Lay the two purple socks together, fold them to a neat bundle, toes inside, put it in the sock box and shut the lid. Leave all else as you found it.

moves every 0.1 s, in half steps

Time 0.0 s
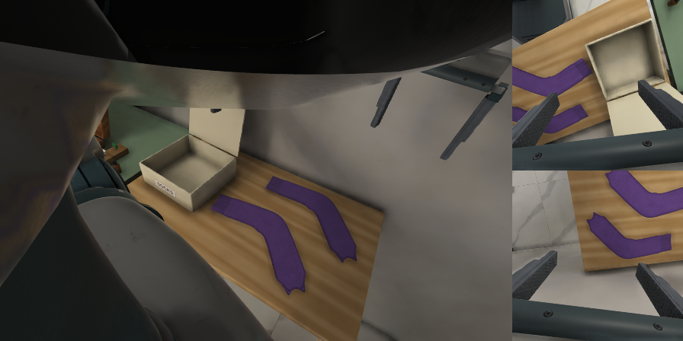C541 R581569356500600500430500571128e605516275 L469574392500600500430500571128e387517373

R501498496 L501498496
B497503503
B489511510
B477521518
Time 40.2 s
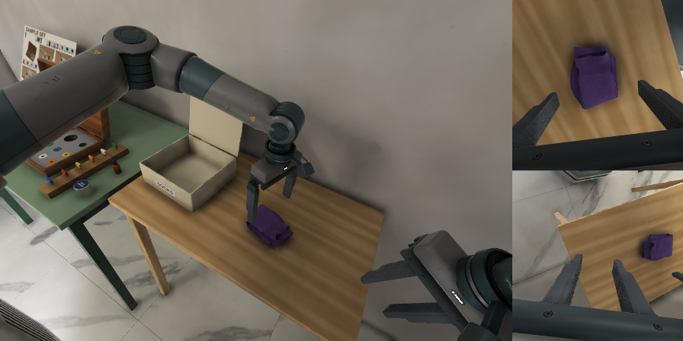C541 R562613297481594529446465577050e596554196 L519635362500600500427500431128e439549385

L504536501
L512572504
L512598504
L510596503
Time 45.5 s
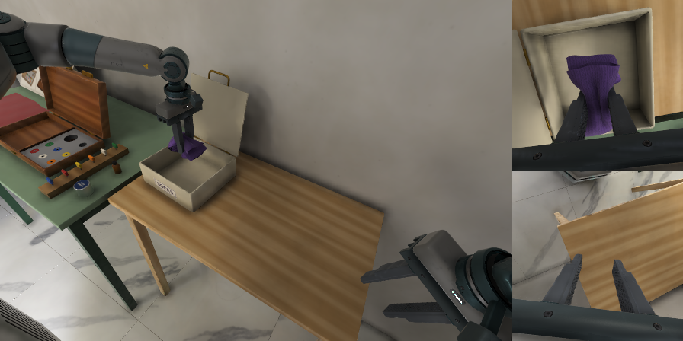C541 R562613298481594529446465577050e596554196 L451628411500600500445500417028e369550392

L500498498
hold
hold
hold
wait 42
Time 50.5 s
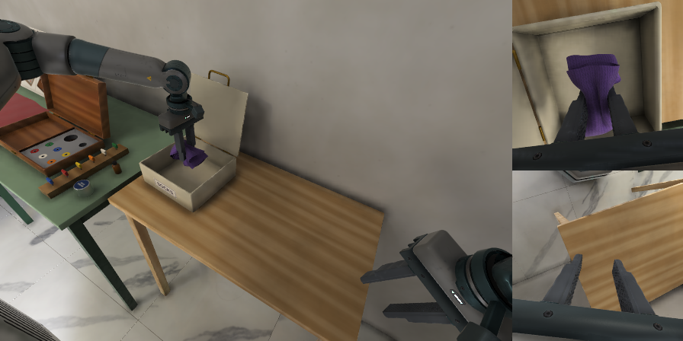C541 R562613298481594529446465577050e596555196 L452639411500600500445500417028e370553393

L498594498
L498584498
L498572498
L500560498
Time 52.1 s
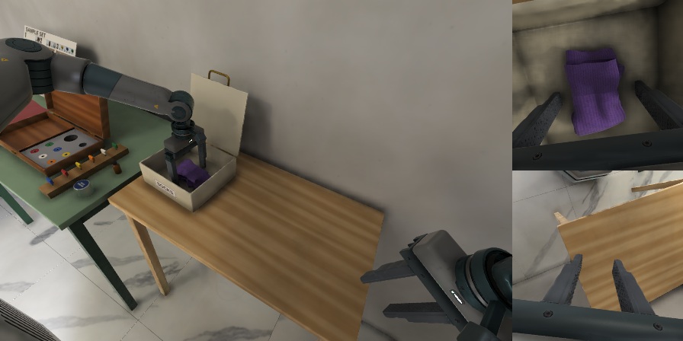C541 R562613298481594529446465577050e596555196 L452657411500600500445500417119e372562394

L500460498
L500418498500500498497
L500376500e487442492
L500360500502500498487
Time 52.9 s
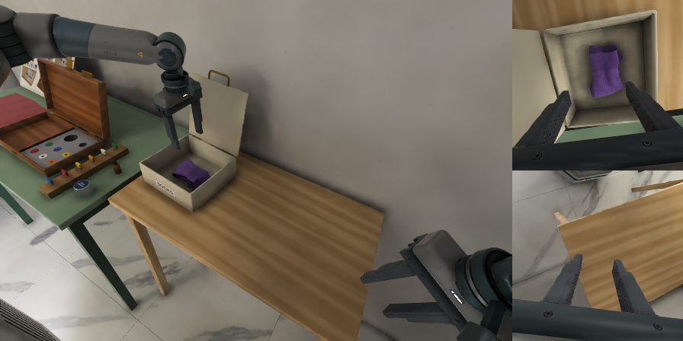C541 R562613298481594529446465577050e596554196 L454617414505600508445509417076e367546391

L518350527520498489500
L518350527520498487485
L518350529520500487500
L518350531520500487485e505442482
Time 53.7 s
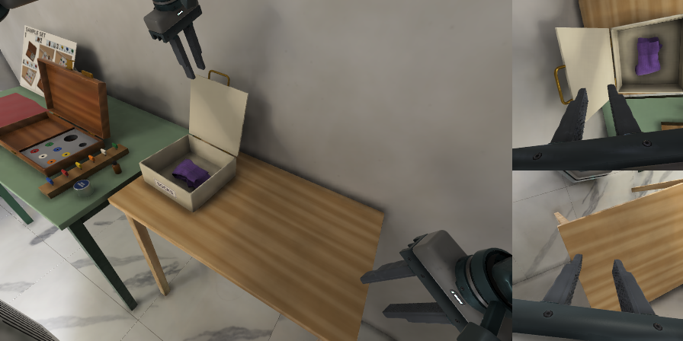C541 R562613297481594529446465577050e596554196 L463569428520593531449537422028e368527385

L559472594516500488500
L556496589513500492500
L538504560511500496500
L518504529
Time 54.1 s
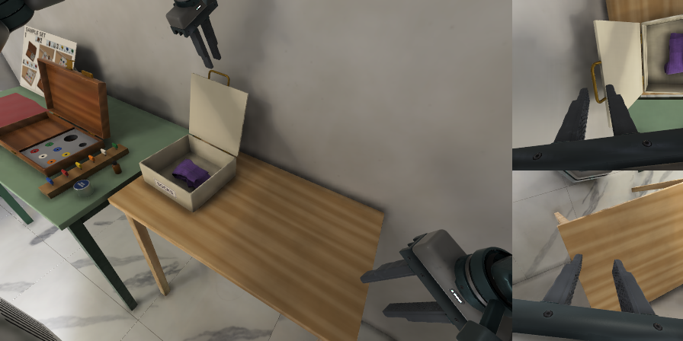C541 R562613298481594529446465577050e596554196 L472568442524590537451544425028e378527387

hold
hold
hold
hold
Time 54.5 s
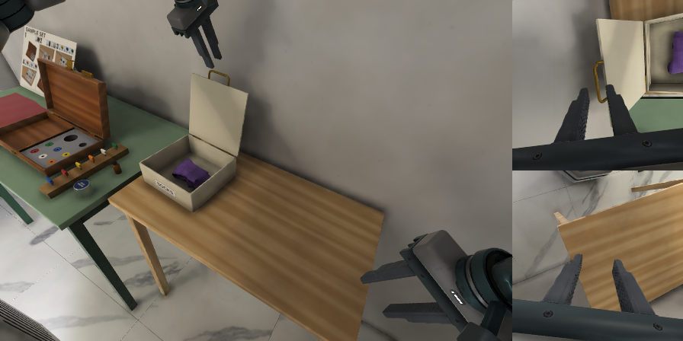C541 R562613297481594529446465577050e596554196 L472568442525589538451545426028e378527388

hold
hold
L498500498
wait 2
L505516507500500500496
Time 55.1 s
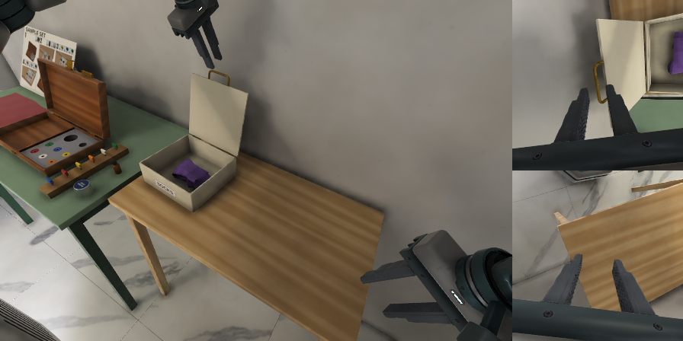C541 R562613297481594529446465577050e596554196 L472568442525589538451546426028e378528388

L512532516500500498494
L515544520
L515546522
L513540520
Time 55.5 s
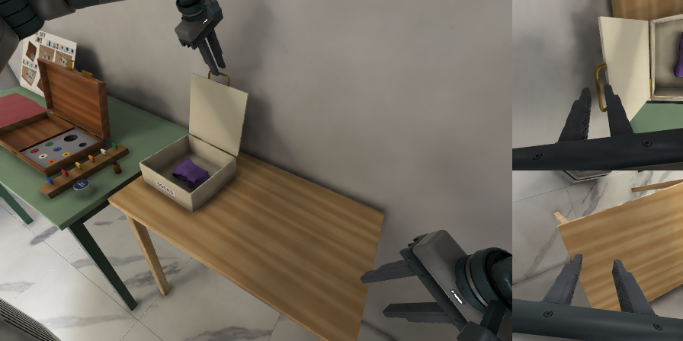C541 R562613298481594529446465577050e596554196 L475576446525589538451546426022e380531389

L510536516
L505522509500500500500
hold
L498502500
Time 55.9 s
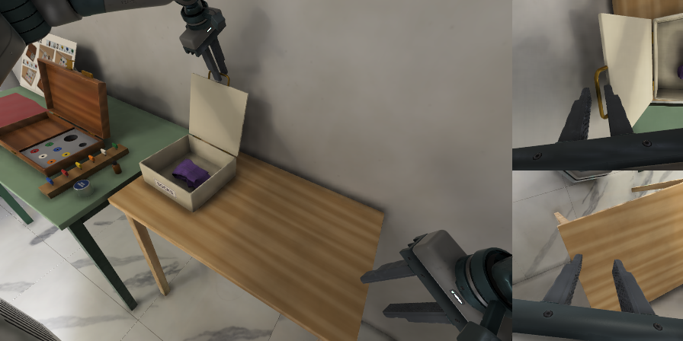C541 R562613298481594529446465577050e596554196 L477580448525589538451546426022e382533390

hold
L498498498500500500478
hold
hold
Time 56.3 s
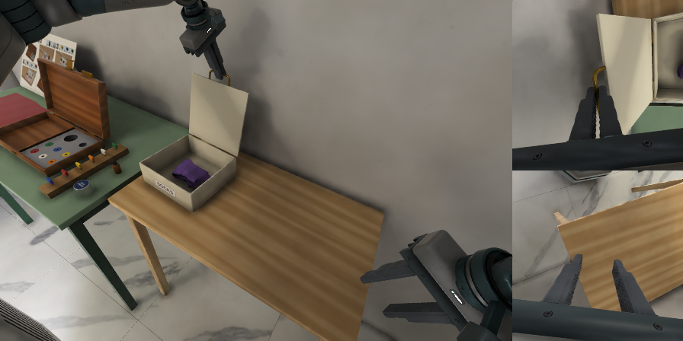C541 R562613298481594529446465577050e596554196 L477580448525589538451545426006e382533390

hold
L488496482498498500500e496492497
L470492453495498503500e473484490
L451492424491498505500
L438496402489500506500
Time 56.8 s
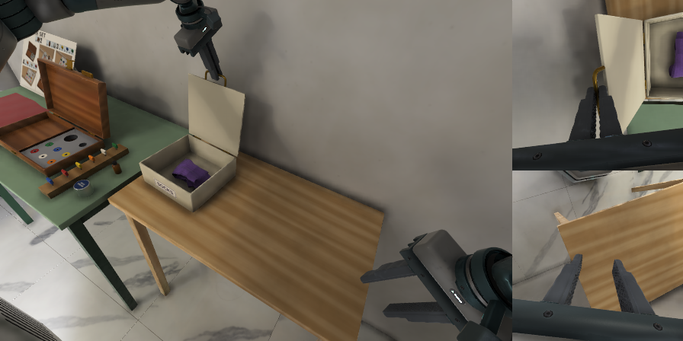C541 R562613298481594529446465577050e596554196 L473579442523590537451544425006e377531389

L431506395487500506500
L431516393485500508500
L431528393485500508500
L433538395484500510500e445508486
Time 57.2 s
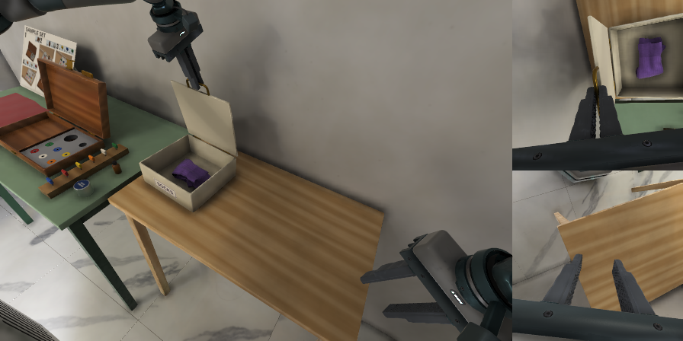C541 R562613297481594529446465577050e596554196 L461580424520593531449537422006e365532386

L436550398485500508500
L438558402485500508500
L441570406485500508500
L444578413485500508500
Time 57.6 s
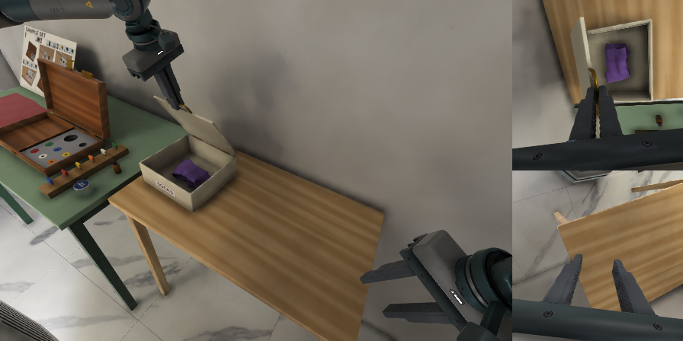C541 R562613297481594529446465577050e596554196 L450590407515596524448528419006e355535384

L449586420486500510500
L452594426486502510500e472534498
L459602433487502508500e478538501
L462610440487502508500e484538502
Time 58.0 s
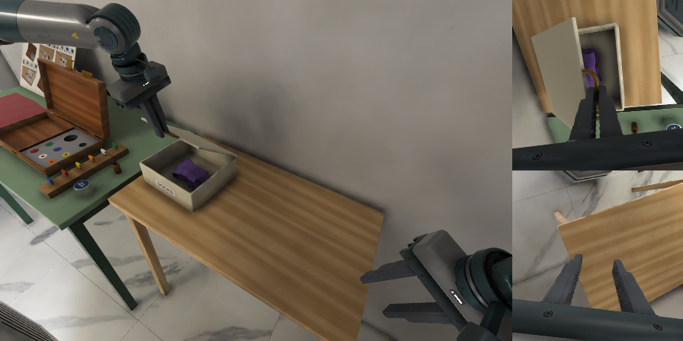C541 R562613297481594529446465577050e596554196 L441605394510598516447519417006e349541383

L469614449487502508500
L472618457487500508500
L479614467489500508500
L483604475489500506500
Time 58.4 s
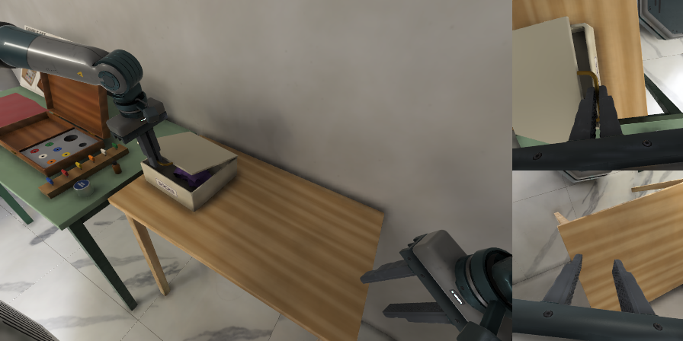C541 R562613298481594529446465577050e596555196 L436625386506599509446510416006e348549384

L490590484491502505500
L494576489493502505500e514528512
L495554493495502503500e517516509
L497530495
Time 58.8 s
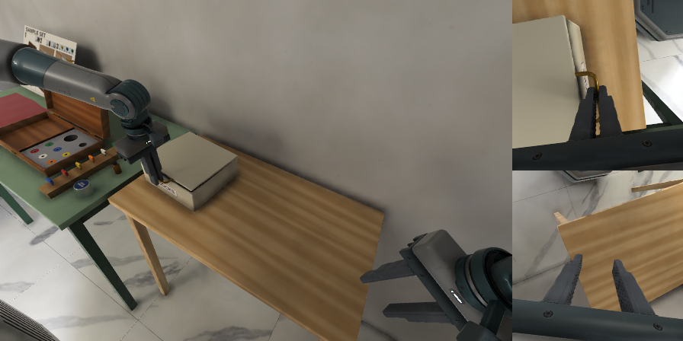C541 R562613298482594529446465577050e596555196 L435640384503600504446505416006e350555386

hold
hold
hold
L498496498500502500512
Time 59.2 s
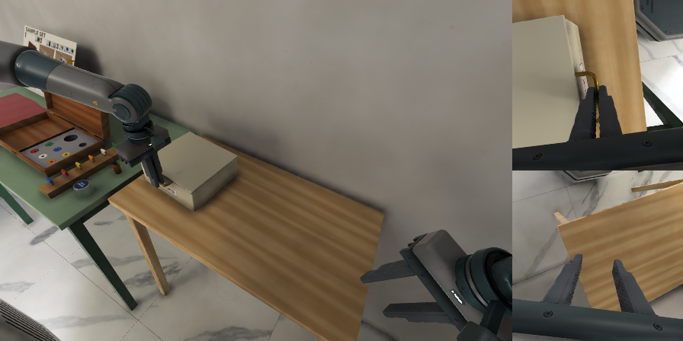C541 R562613298481594529446465577050e596555196 L435641384503600504446504416006e350555386

L498490498500500500516
L498460498
L498426498500500500540
L498396498500502502540
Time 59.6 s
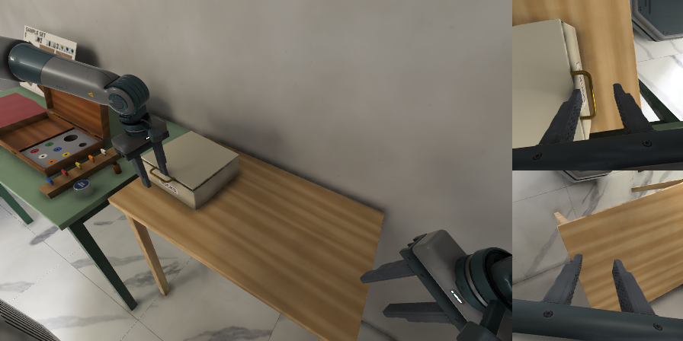C541 R562613298481594529446465577050e596555196 L434633383503600504446504416062e349553386

L500378500500500500540e497448490
L500378500500500500538e499448490
L500390498500500500500e499452490
L498428498
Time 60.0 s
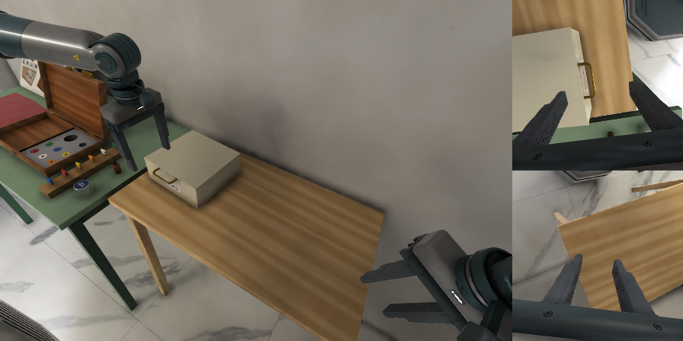C541 R562613297481594529446465577050e596554196 L435613383503600504446504416100e348545384

L498464498
hold
hold
hold
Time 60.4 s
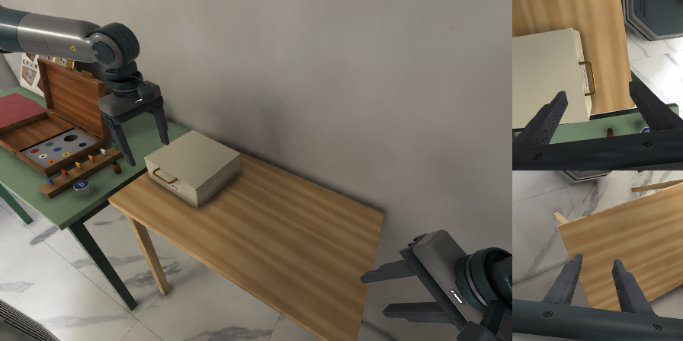C541 R562613298481594529446465577050e596555196 L435611383502600503446504416100e348543383

hold
L498498498
hold
hold
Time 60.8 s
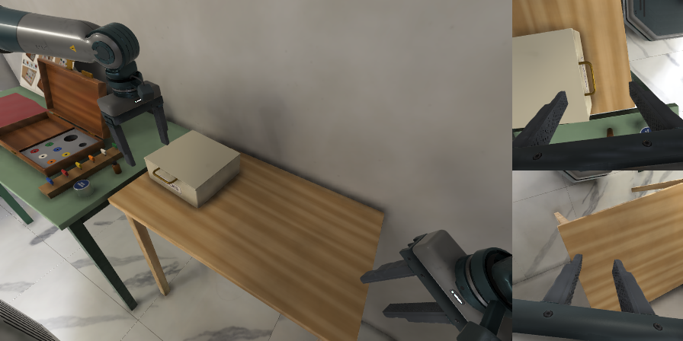C541 R562613298481594529446465577050e596555196 L435611383502600503446504416100e348543383

hold
hold
hold
hold
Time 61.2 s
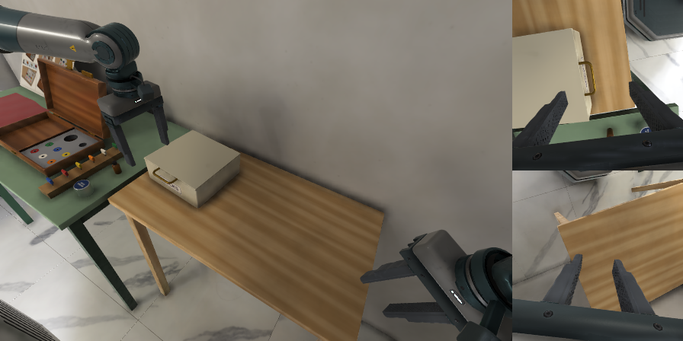C541 R562613298481594529446465577050e596555196 L435611383502600503446504416100e348543383

done
